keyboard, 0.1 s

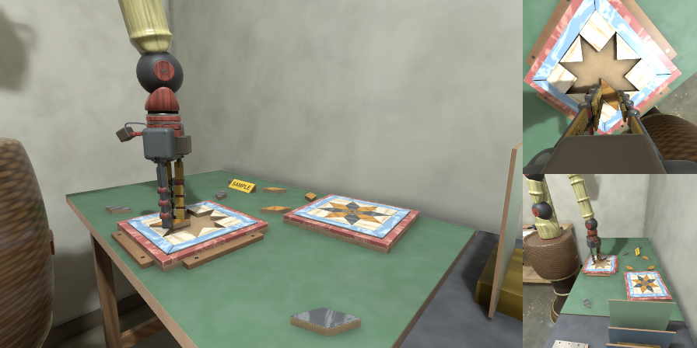R -188 196 536, 0 100 1, -3 1 -100, 31. Camera 1059, 0 20 98, 100 0 0

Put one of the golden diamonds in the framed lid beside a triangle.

> z13
